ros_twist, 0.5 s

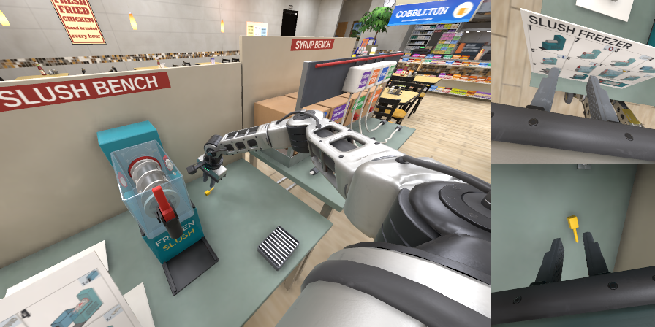R 597 -254 98, 32 9 -94, 91 26 33, 27. L 303 393 366, 33 -10 -94, 0 -99 10, 38. Base. Head -39 37. Camera 108 -55 574, 62 -50 -60, -63 -78 0

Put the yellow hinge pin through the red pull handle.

right_twist: {linear: {x: 0.006, y: -0.001, z: -0.035}, angular: {x: 0.01, y: -0.01, z: -0.03}}
right_gripper: {position: 0.027}
left_twist: {linear: {x: 0.000, y: 0.000, z: 0.000}, angular: {x: 0.00, y: 0.00, z: 0.00}}
left_gripper: {position: 0.038}
cmd_vel: {linear: {x: 0.000, y: 0.000}, angular: {z: 0.000}}
head: {pan: 0.00, tilt: 0.00}
